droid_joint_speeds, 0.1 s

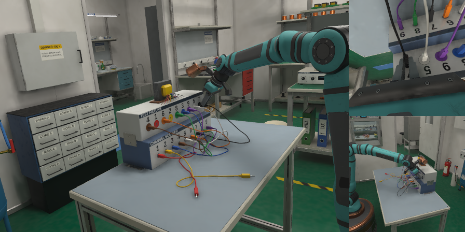R joints 24 7 95 24 49 -42, 798 -250 174, 58 8 -81, -13 99 0, 12. Camera -41 804 481, 68 -68 -26, -72 -69 -9

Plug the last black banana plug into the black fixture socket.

[-0.03, 0.05, -0.06, -0.01, -0.03, 0.02, 1.00]
